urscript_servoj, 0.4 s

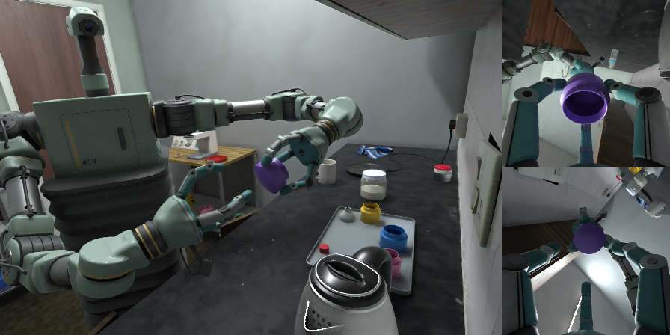R joints 47 -10 -44 70 -78 66 -12, 438 286 267, -29 93 24, -96 -27 -13, 87, tips 0 -52 146, 44 26 146, -44 26 146. L joints 87 91 -89 97 -47 80 29, 413 377 276, 27 -89 -38, 61 46 -65, 63, tips 0 38 146, 35 -21 146, -35 -20 146. Torso joints 392. Base. Camera 916 202 469, -92 24 -31, 28 96 -8
servoj([0.8132, -0.1799, -0.7721, 1.2130, -1.3538, 1.1593, -0.2050]) # right
rq_move(99) # right
set_thumb([0.000, -0.052, 0.146]) # right
set_index([0.044, 0.026, 0.146]) # right
set_middle([-0.044, 0.026, 0.146]) # right
servoj([1.5271, 1.5809, -1.5502, 1.6904, -0.8155, 1.4036, 0.5122]) # left
rq_move(142) # left
set_thumb([0.000, 0.038, 0.146]) # left
set_index([0.035, -0.021, 0.146]) # left
set_middle([-0.035, -0.020, 0.146]) # left
set_torso([0.392])
set_base([0.000, 0.000, 0.0000])

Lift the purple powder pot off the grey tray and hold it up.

servoj([0.8149, -0.1808, -0.7736, 1.2136, -1.3560, 1.1558, -0.1999]) # right
rq_move(98) # right
set_index([0.045, 0.026, 0.146]) # right
set_middle([-0.045, 0.026, 0.146]) # right
servoj([1.4622, 1.5562, -1.5816, 1.7911, -0.5745, 1.1969, 0.5960]) # left
rq_move(168) # left
set_thumb([0.000, 0.003, 0.131]) # left
set_index([-0.008, 0.005, 0.122]) # left
set_middle([0.008, 0.004, 0.122]) # left
